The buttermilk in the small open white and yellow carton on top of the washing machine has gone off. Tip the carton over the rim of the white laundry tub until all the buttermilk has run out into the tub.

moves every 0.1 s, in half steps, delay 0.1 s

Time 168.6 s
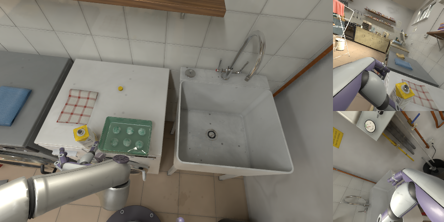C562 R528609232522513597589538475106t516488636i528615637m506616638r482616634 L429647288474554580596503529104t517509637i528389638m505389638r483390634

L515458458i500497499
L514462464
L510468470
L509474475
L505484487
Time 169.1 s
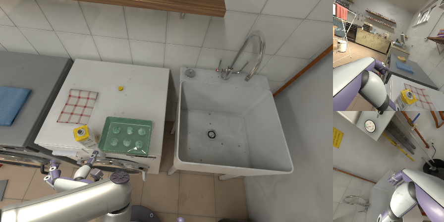C562 R528609232522513597589538475106t516488636i528615637m506616638r482616634 L433636276474554580596503529106t517512636i528385637m506385637r482384634

hold
hold
hold
hold
hold
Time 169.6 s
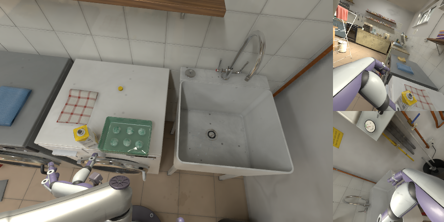C562 R528609232522513597589538475106t516488636i528615637m505616638r482616634 L433634275473554580595503530106t517512636i528385637m506385637r482384634

hold
hold
hold
hold
hold
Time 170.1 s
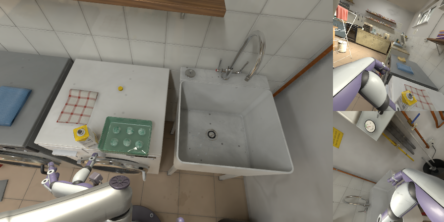C562 R528609232522513597589538475106t516488636i528615637m506616638r482616634 L433634275473554580595503530106t517512636i528385637m505385637r482384634

hold
hold
hold
hold
hold
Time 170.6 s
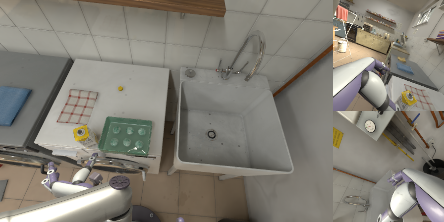C562 R528609232522513597589538475106t516488636i528615637m505616638r482616634 L433634275473554580595503530106t517512636i528385637m506385637r482384634

hold
hold
hold
hold
hold
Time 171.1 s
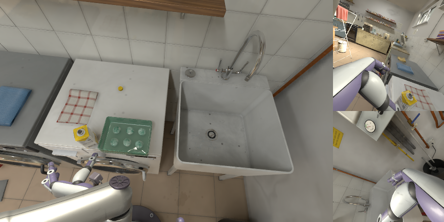C562 R528609232522513597589538475106t516488636i528615637m506616638r482616634 L433634275473554580595503530106t517512636i528385637m505385637r482384634

done
